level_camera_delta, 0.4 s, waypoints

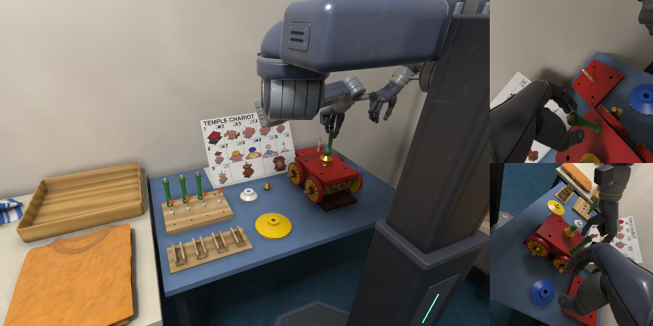R 550 383 1028, 0 100 0, -93 0 -35, 39, tips 15 20 124, 24 74 126, 7 73 125, -10 41 66, -22 39 59. L 350 429 996, -1 100 1, 11 1 -99, 35, tips 16 -22 125, 24 -72 125, 6 -72 125, -10 -41 58, -22 -41 53. Base. Camera 625, -1 49 87, 100 2 0

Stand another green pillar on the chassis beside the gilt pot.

R500500500500500500501t500500500i500500500m500501500r500500500l500500500 L500490500500500500502t499502500i500499500m500499500r500500505l501502505 B500500500
